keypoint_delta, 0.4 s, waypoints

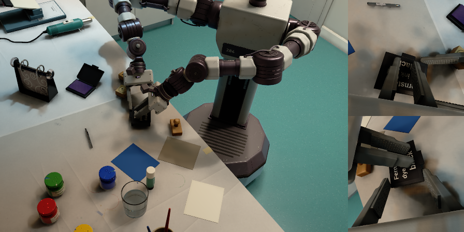R -56 974 947, 13 61 -78, -99 13 -7, 69. L -73 963 903, -68 73 -5, -7 0 100, 24. Camera 1755, 5 73 68, 100 -7 0

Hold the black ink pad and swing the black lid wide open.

R500501500491502499510499500 L499501500500500506501500497
